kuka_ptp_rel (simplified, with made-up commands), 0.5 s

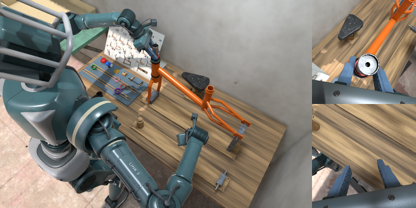R joints 88 107 -105 120 -85 57 -37, 317 -426 198, 26 26 -93, 71 -70 0, 54. L joints 88 13 -73 87 -99 71 9, 511 -99 386, 25 -53 -81, -90 -43 0, 34. Torso joints 400. Base. Camera -114 -582 1106, 45 35 -82, 61 -79 0

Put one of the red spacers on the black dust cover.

L: PTP_REL {A1 -0.05, A2 -0.07, A3 -0.05, A4 -0.10, A5 -0.08, A6 -0.11, A7 -0.03}
L: GRIP(46.5)
